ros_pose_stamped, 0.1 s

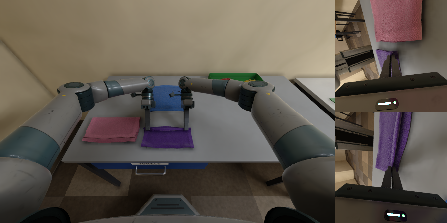R 527 -107 824, -71 0 -71, 71 0 -71, 4. L 528 116 824, -70 0 -71, 71 0 -70, 4. Base. Head 0 49. Camera 135 0 1424, 66 0 -75, 0 -100 0
right_pose: {position: {x: 0.5269, y: -0.1071, z: 0.8240}, orientation: {x: -0.654, y: -0.652, z: 0.273, w: 0.269}}
right_gripper: {position: 0.0041}
left_pose: {position: {x: 0.5277, y: 0.1157, z: 0.8242}, orientation: {x: -0.655, y: -0.653, z: 0.268, w: 0.269}}
left_gripper: {position: 0.0040}
base: {forward: 0.0000, left: 0.0000, turn_left: 0.000}
head: {pan: -0.001, tilt: 0.851}

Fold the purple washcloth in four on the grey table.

right_pose: {position: {x: 0.5241, y: -0.1080, z: 0.8240}, orientation: {x: -0.653, y: -0.653, z: 0.272, w: 0.271}}
right_gripper: {position: 0.0000}
left_pose: {position: {x: 0.5254, y: 0.1157, z: 0.8241}, orientation: {x: -0.654, y: -0.652, z: 0.270, w: 0.272}}
left_gripper: {position: 0.0000}
base: {forward: -0.0002, left: 0.0000, turn_left: 0.000}
